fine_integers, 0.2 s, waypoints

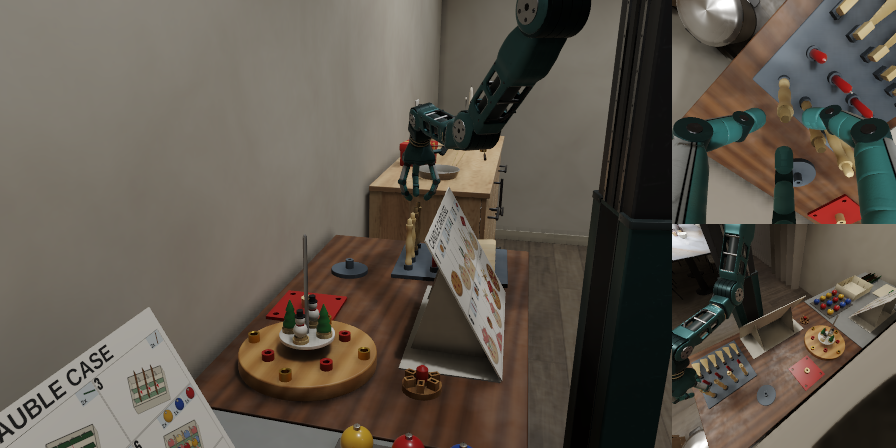R 299 -515 175, 0 1 -100, -12 99 1, 39, tips 0 -28 152, 24 14 152, -24 14 153. Base. Camera 341 1203 612, 11 -95 -29, -99 -11 -1
29865,-51536,17545,1857,-31352,-190,3875,0,-2760,15190,2385,1377,15216,-2415,1394,15254,0,0,0

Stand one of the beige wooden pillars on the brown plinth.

29681,-51667,17385,1874,-31344,-91,3864,0,-2679,15197,2402,1367,15210,-2434,1436,15239,-10,0,5
